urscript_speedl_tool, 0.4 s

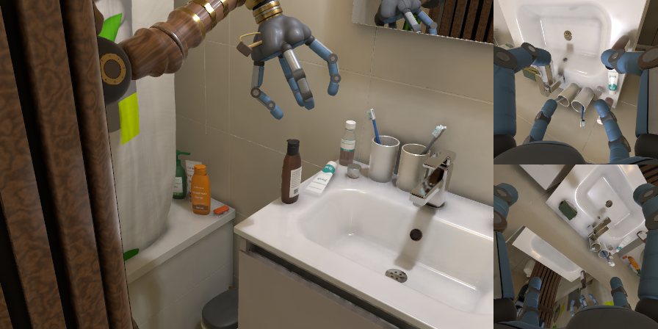R 579 49 780, 0 100 0, -76 0 64, 195, tips 0 -110 179, 109 0 179, 0 109 179, -109 0 179. L 129 336 965, 42 86 -27, -91 40 -13, 102, tips 0 61 179, 61 0 179, 0 -61 179, -61 0 179. Camera 1517, 1 46 89, 100 -2 0

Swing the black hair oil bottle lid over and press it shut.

speedl(in_tool([0.000, -0.002, 0.001, 0.00, 0.00, 0.00]), a=5) # right
rq_move(0) # right
set_thumb([0.000, 0.000, 0.000]) # right
set_index([0.000, 0.000, 0.000]) # right
set_middle([0.000, 0.000, 0.000]) # right
set_ring([0.000, 0.000, 0.000]) # right
speedl(in_tool([0.126, -0.046, 0.005, 0.00, 0.00, 0.00]), a=5) # left
rq_move(112) # left
set_thumb([0.000, 0.000, 0.000]) # left
set_index([0.000, 0.000, 0.000]) # left
set_middle([0.000, 0.000, 0.000]) # left
set_ring([0.000, 0.000, 0.000]) # left
